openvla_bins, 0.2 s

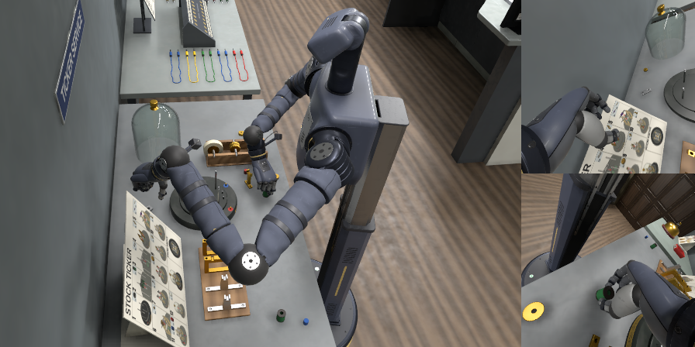R 23 62 1755, -8 71 70, 51 63 -58, 10, tips 15 30 124, 15 65 125, 7 44 65, -10 41 57, -22 40 52. L -304 51 1315, -8 71 70, 83 44 -35, 23, tips 15 -21 124, 15 -73 125, 6 -44 74, -10 -41 66, -21 -39 60. Base. Camera 1311, 8 -71 -70

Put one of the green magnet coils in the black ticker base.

116 116 111 127 139 139 0 128 128 128 128 128 128 128 129 127 128 128 128 128 129 127 128 128 128 128 128 128 61 128 128 128 128 128 128 128 128 128 128 128 128 128 128 128 128 128 128
